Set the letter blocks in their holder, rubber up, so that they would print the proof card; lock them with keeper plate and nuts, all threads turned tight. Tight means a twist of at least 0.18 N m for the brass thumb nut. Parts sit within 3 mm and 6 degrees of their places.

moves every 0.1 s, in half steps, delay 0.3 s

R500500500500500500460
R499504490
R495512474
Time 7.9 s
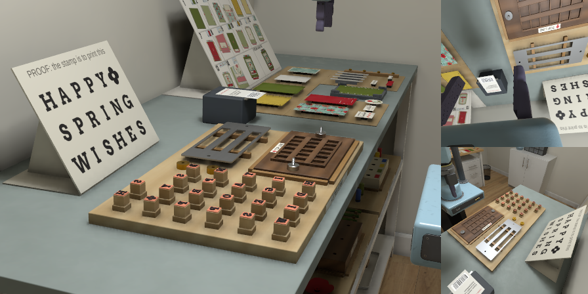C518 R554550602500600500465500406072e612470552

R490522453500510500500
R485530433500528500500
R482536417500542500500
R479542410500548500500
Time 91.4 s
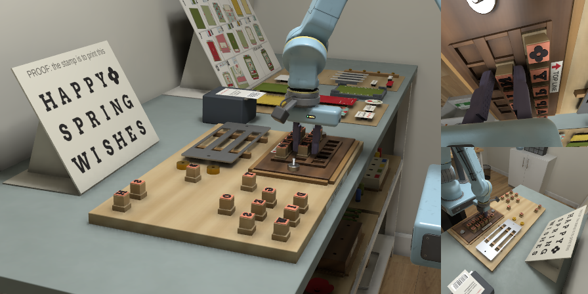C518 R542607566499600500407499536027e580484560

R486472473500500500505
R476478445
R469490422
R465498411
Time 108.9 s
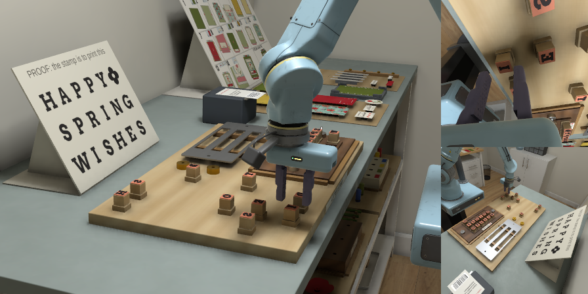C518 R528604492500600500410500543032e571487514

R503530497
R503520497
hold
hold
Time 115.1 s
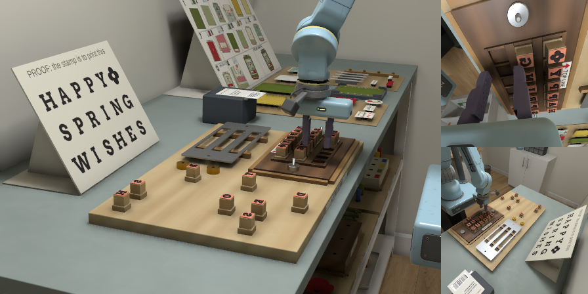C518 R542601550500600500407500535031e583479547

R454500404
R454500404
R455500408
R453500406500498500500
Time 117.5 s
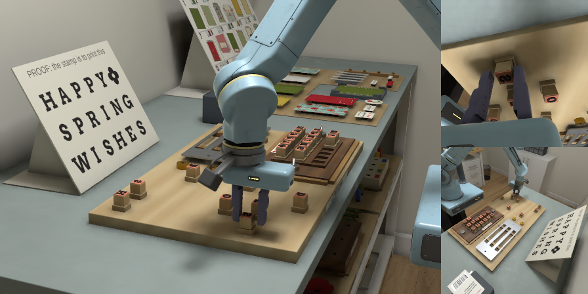C518 R510610483500600499406500533028e559498509

hold
R500500500
hold
hold
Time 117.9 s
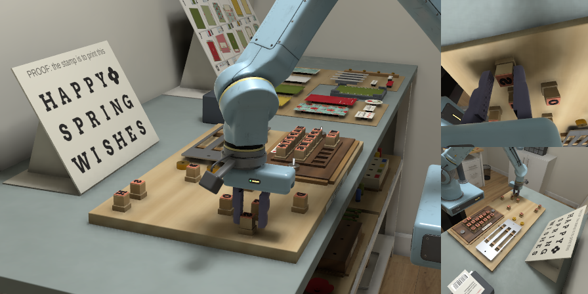C518 R511610483500600499406500533023e560498509

R500500500500500500496
hold
hold
R500478500
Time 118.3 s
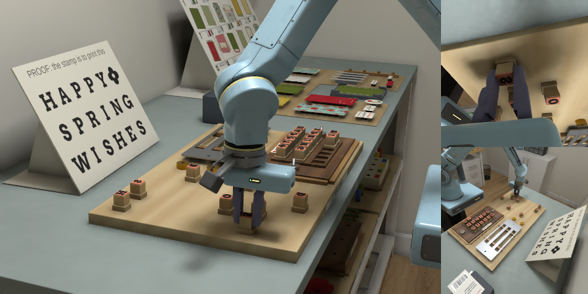C518 R511610483500600499406500533019e559498509

R501454504
R509438520
R518438540e538456537
R533458565e539458546
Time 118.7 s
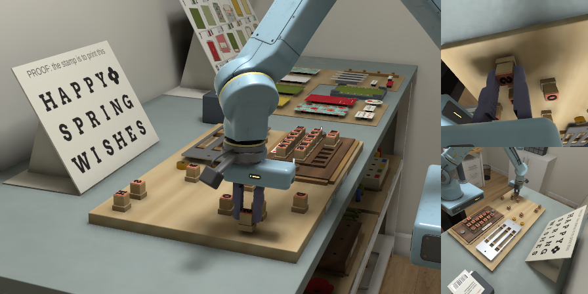C518 R511605484500600499406500533019e562495510

R542484583503502501500e537464546
R544498590
R544500590503500501500
R544500590504500501500
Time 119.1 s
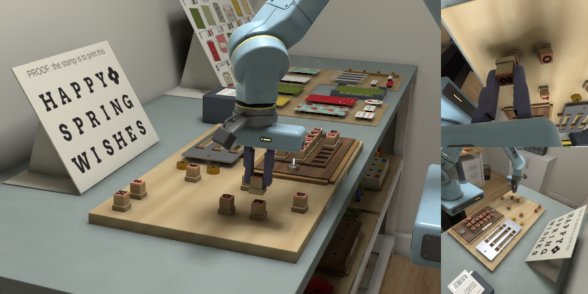C518 R517596497499600500406499534019e570487519

R545500592504502501500
R544500590504502501500
R545500592505500502500
R546500590505500502500
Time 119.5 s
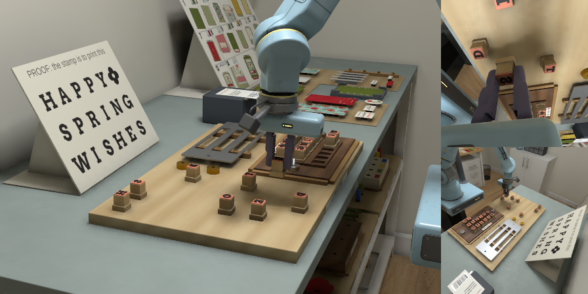C518 R527596517498600502406497534019e578481527

R544500590504502501500
R545500592504502501500
R544500590505502502500
R544500589
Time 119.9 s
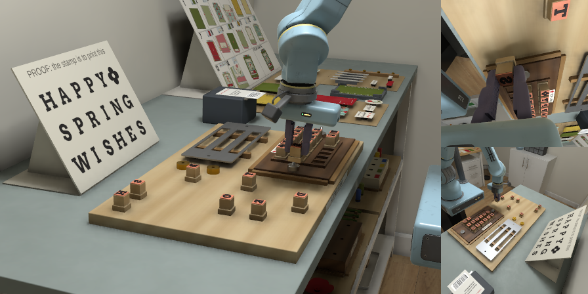C518 R537596537497600506406495534019e584477535

R544500590504500501500
R544500590504500501500
R543500587504502501500e523496541
R538512580505502502500
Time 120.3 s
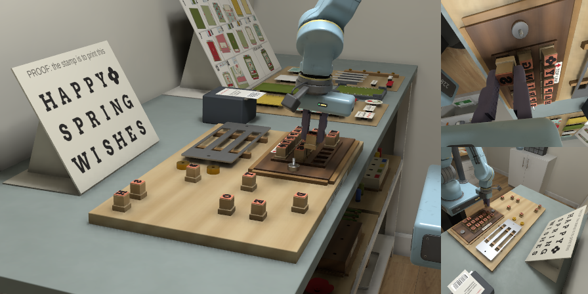C518 R548596560495599509407492535019e590475542

R531526565
R520534540504500501500
R508534516
R501522502
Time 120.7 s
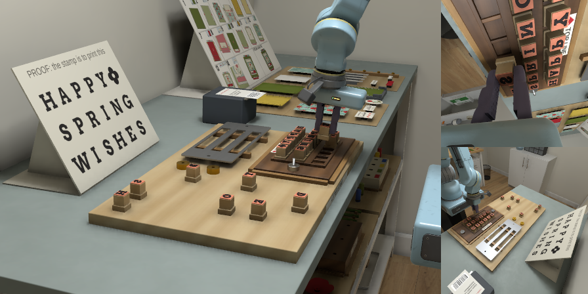C518 R555600575494599511407490535019e592476551

hold
hold
hold
R500506500
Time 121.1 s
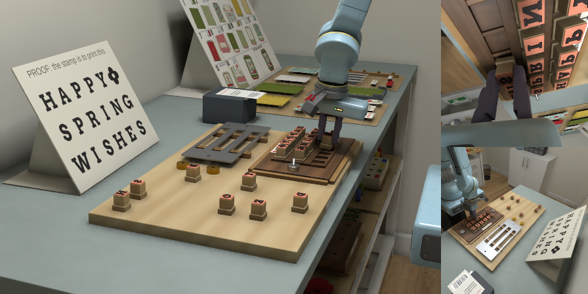C518 R556604576494599513407490535019e587478553

R503510501499500498500
R504510499
R503506497497500497500
R501510497487500494500
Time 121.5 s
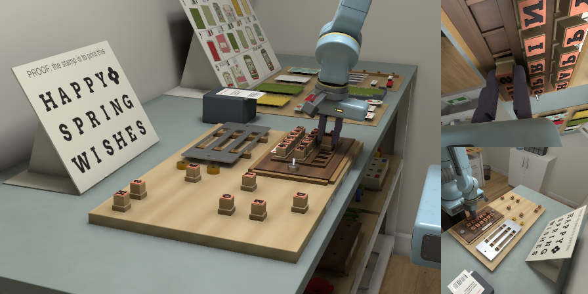C518 R556605576494599512407490535019e586479553

R499512504478500491510
R499508504480500492508
R500502500490500497500
hold
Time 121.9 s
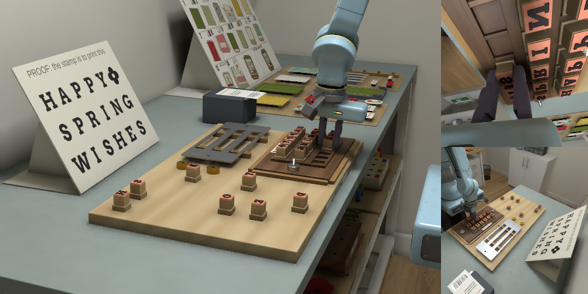C518 R556607577499600504407498536020e587481561

hold
hold
R498494501
R496486499
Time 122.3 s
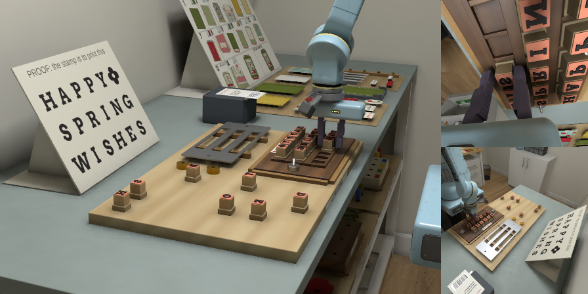C518 R556607577500600500407500536027e588482564

R485476493
R470470481
R446478462
R426492445500500500505
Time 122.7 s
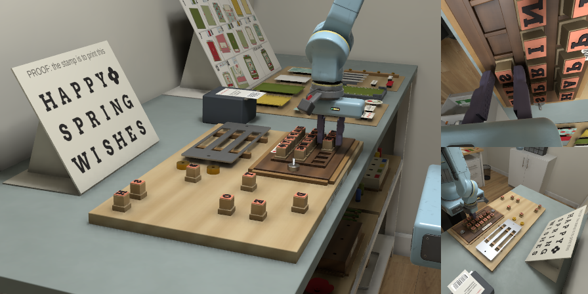C518 R554603575500600500407500536027e589480562

R415500439
R414500437
R414500437
R415500439
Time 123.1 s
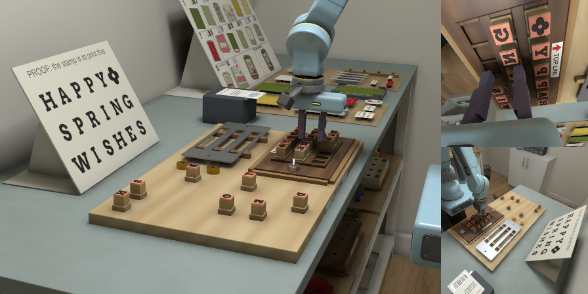C518 R540601565500600500407500536032e583481555

R415500439
R415500439
R417500438
R414500437e453532474
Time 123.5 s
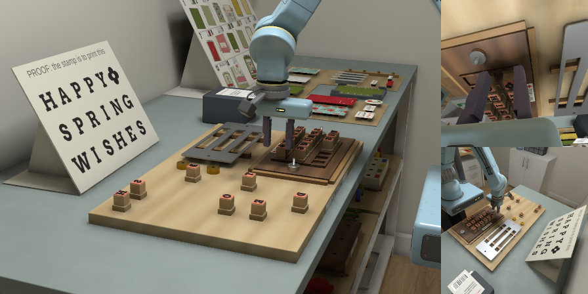C518 R519601550501600500407501536032e572486548

R415500439e453536474
R415500439e453540468
R417500438e454542465
R415500439e452546466
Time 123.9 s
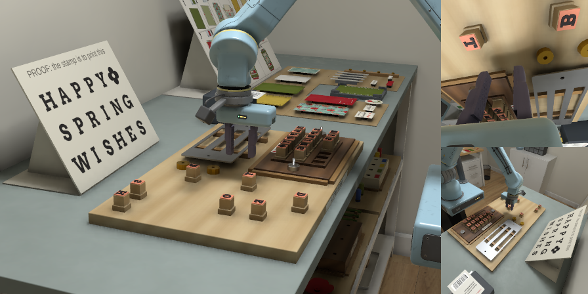C518 R503601537501600500407501536032e561493541

R414502437501500502500e451552464
R416502436
R417500438
R416500440
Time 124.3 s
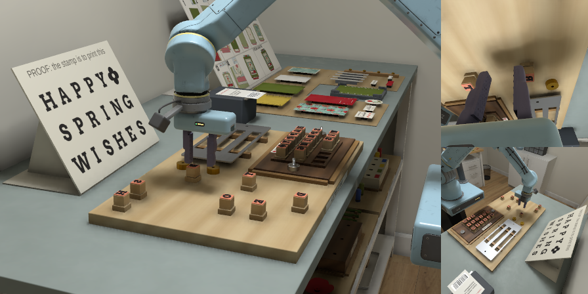C518 R484601523500600500407501536032e551504533

R418502442
R428504445
R445510458
R463516473
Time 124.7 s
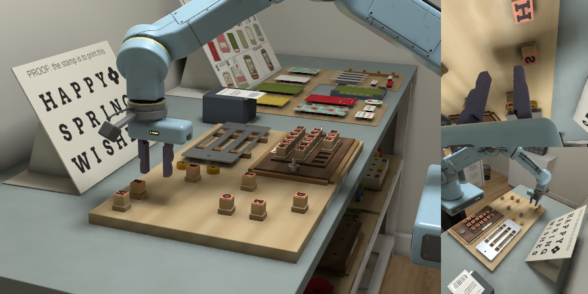C518 R466601510501600500407501536032e540520524

R481512488
hold
hold
hold
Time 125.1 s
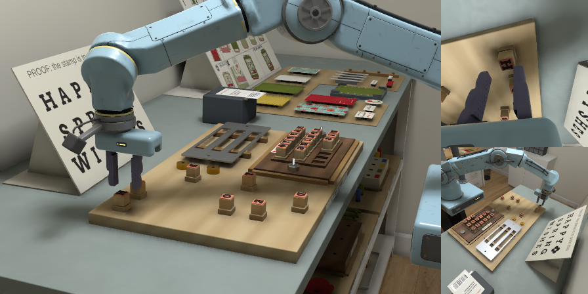C518 R457604503500600500407500536032e535532519

R500518500500498500500
R503534501498498501496
R503534501
R504518499
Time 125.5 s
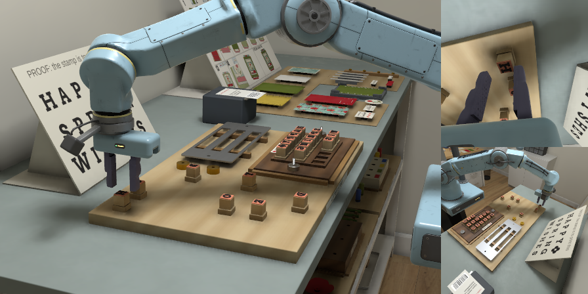C518 R457605503500600500407500535032e535533519

hold
hold
hold
R500500500500500500488
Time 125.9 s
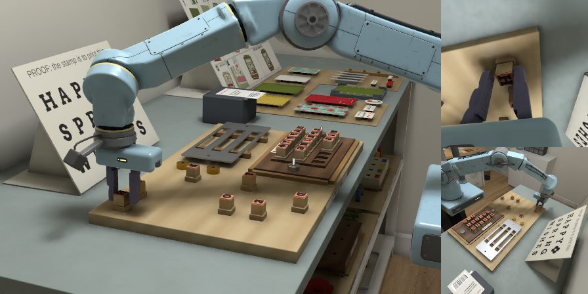C518 R458610503500600499406500535028e534534519

hold
hold
hold
hold
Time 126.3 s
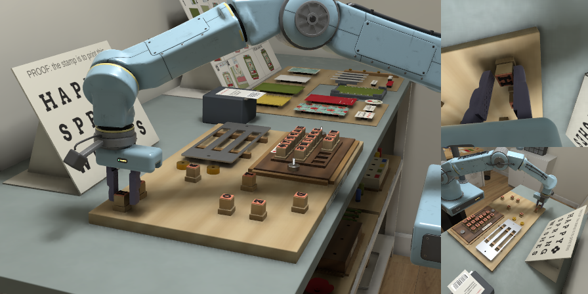C518 R458610503500600499406500535020e534534519

R500500500500500500496
hold
hold
R500478500
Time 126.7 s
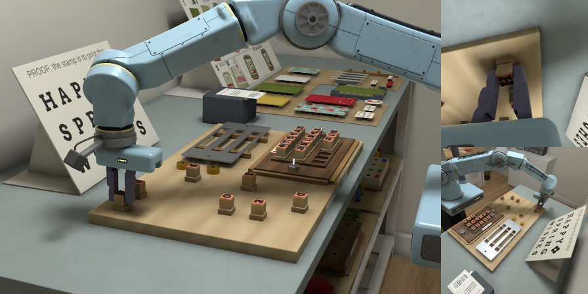C518 R458610503500600499406500535019e534534519

R503454503
R519436512
R537438527
R557458542e542412536
R572486549502500499500e546416541
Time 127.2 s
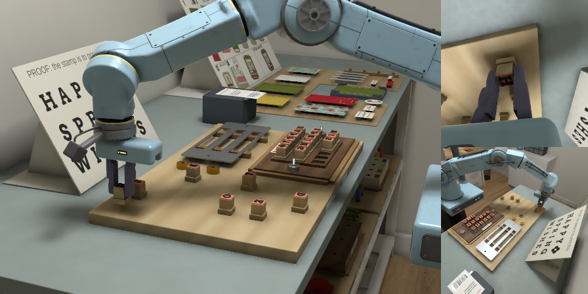C518 R459603504500600499406500535019e537527520

R580498553
R583498556503500501500
R584498560
R586500559504500501500
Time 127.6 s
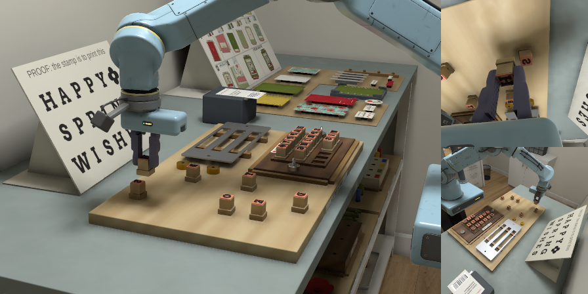C518 R472596513499600500406499535019e547509528

R586500559
R586500557504502499500
R582500560504502501500
R584500558504500501500
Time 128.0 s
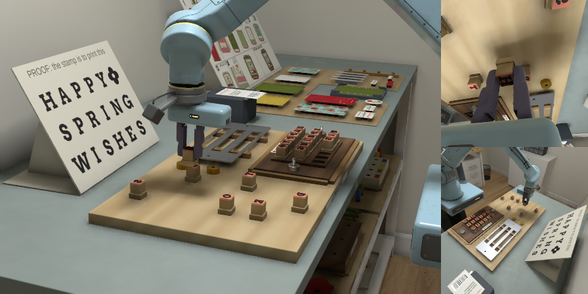C518 R491596526498600502406497535019e559495534

R584500558504500501500
R584500558504500501500
R584500558504500501500
R586500559504502501500e551472525
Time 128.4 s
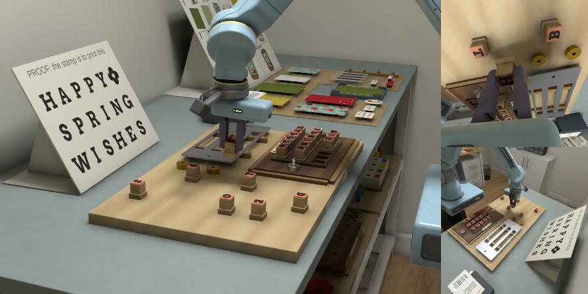C518 R509596539497600505407495535019e570486538

R584500558504500501500
R584500558504500501500
R584498558
R584500558504500501500
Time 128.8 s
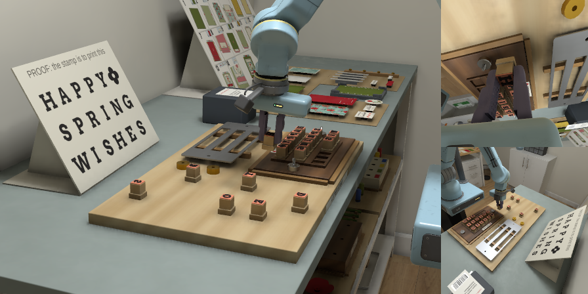C518 R528596552496600508407493536019e581480543

R575510552
R563522542503502501500
R540532529
R517536513502500499500
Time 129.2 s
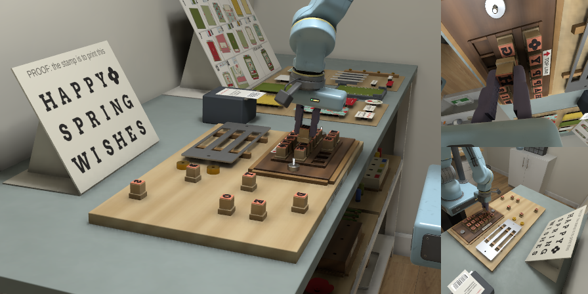C518 R546596564495599511407491535019e590476546

R504526505
hold
hold
R500500500
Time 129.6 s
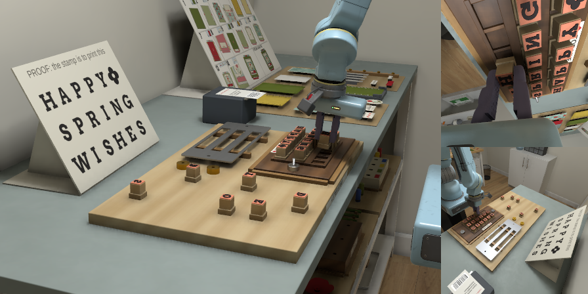C518 R553603570494599512407490535019e586478549

hold
R500504500
R499508498
R501508496497500499500
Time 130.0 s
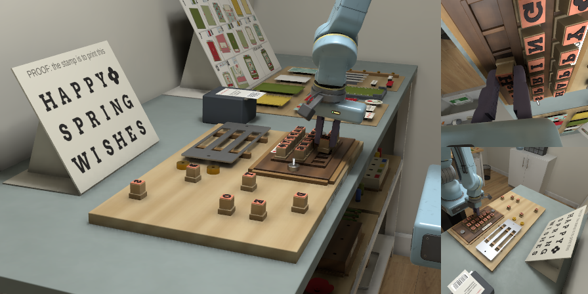C518 R553604570494599513407490535019e586478549

R502506495
R502508499490500495500
R499510503480500490500
R499510504478500491510
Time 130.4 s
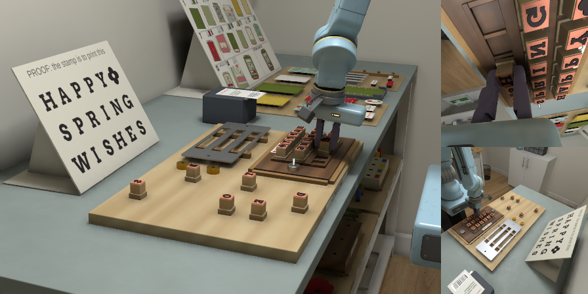C518 R554605569495599511407492535019e585479549

R498504501488498496508
hold
R500500500
hold
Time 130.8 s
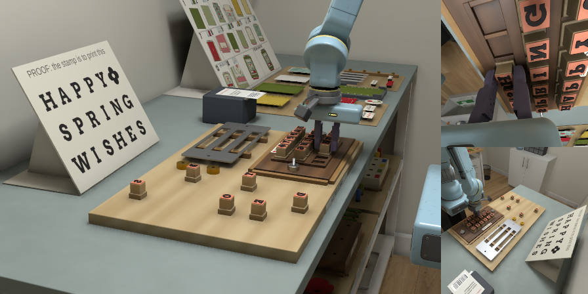C518 R553607570501600499407501536028e586481560

hold
hold
R498494501
R496486499
R490474489
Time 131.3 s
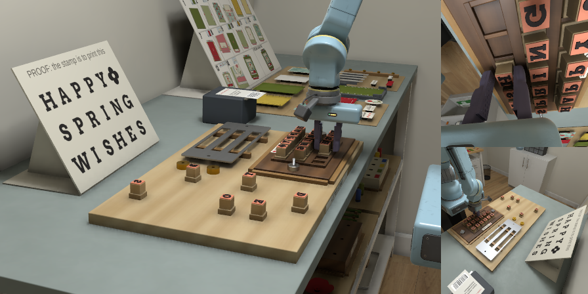C518 R553607570501600499406501535027e586481561

R484470472500502500505
R471478447
R459492425
R453500415
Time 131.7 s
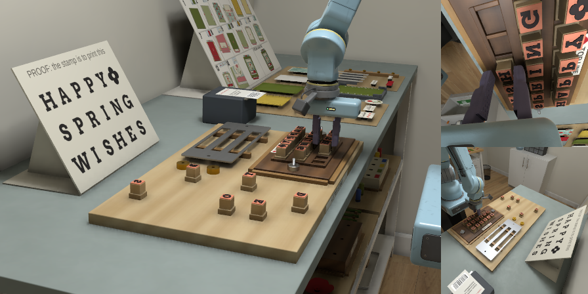C518 R551601565501600499407501536032e589479557

R455500412
R455500412501498502500
R455500414
R453500413
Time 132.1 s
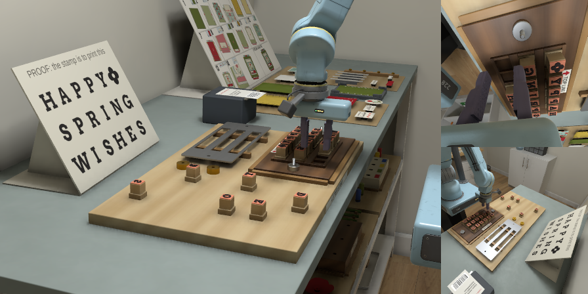C518 R541601547501600500407501536032e583479547

R453500413
R453500413
R455500412
R455500412
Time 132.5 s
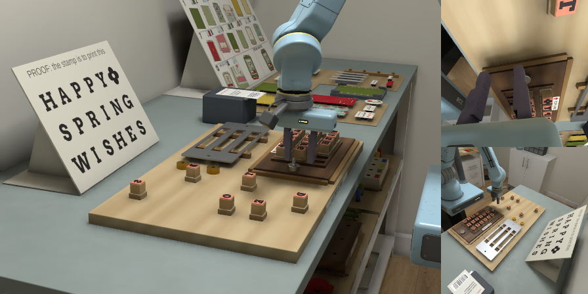C518 R532601530500600500406500535032e577482536

R453500415
R455502420
R462506427e473524465
R472512444e474522475
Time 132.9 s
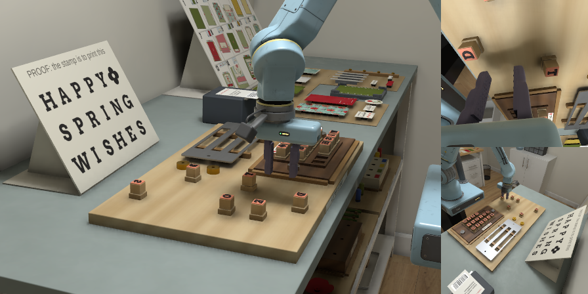C518 R522601510500600500407500536032e570486525

R481518464e478520480
R490512482e488512489
Re497504497
hold
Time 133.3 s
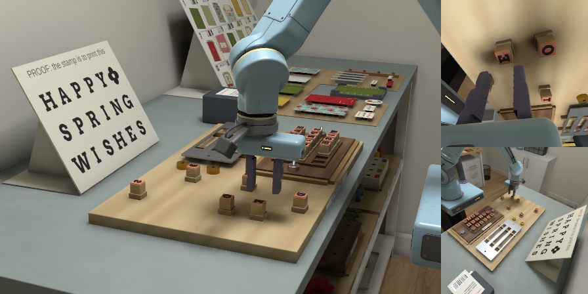C518 R515604497501600500406501535032e565491519

hold
R503518501
R504534501501500502496
R504532499
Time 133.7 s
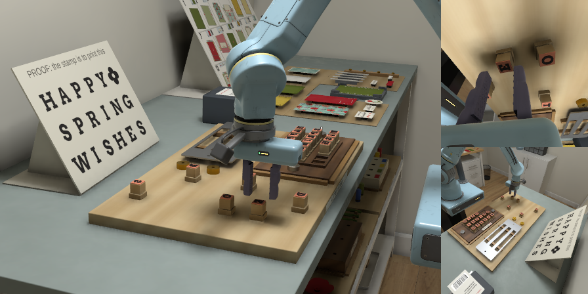C518 R515604497500600500406500535032e564491518

R503518497
R502508499
hold
hold
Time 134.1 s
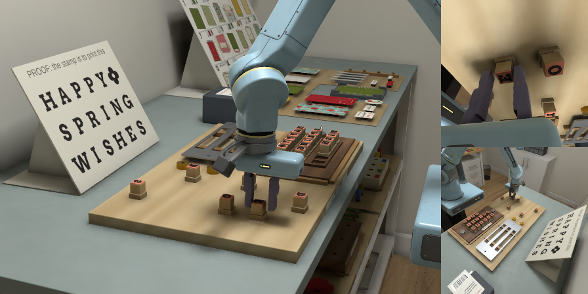C518 R516610497499600500406500535028e562494517

R500500500500500500488
hold
hold
hold
hold
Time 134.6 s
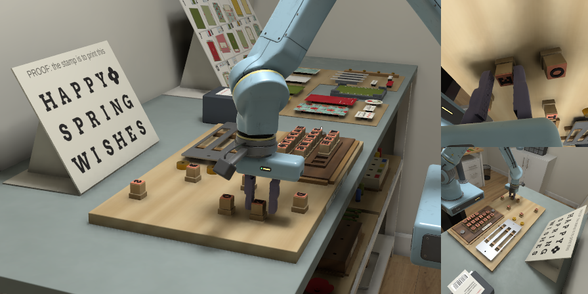C518 R516610497499600500406500535023e562494517

R500500500500500500496
hold
hold
R500476500
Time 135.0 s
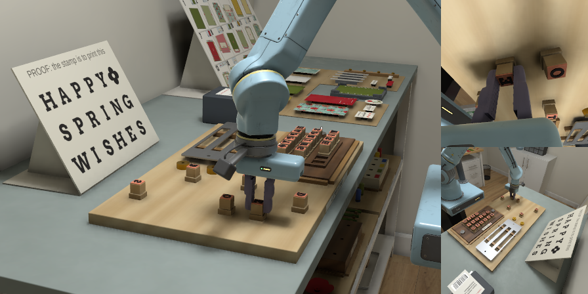C518 R516610497499600500406500535019e562494517

R503452503
R514438523
R524438545
R536460568502500499500
R547486585504500501500e539470546
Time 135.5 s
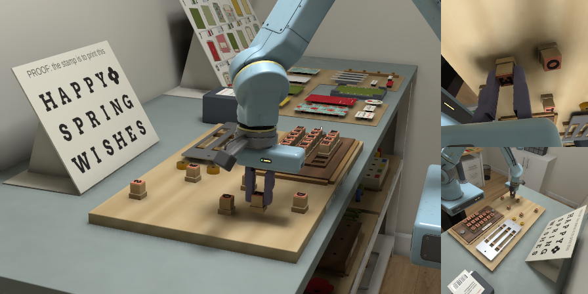C518 R516603498499600500406499535019e568489519

R550498595504500501500
R553498596505500502500
R552500594505500502500
R550500595507500502500
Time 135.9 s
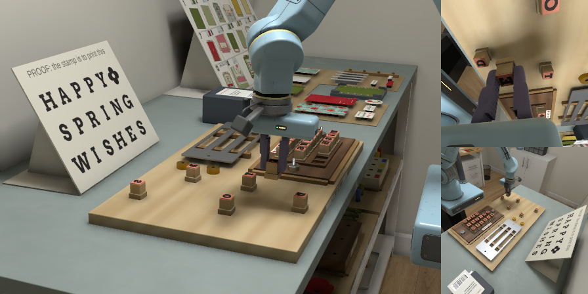C518 R526596516499600502406498535019e577482529

R550500595507502502500
R551500592504502501500
R552500594504500501500
R549502593507500502500
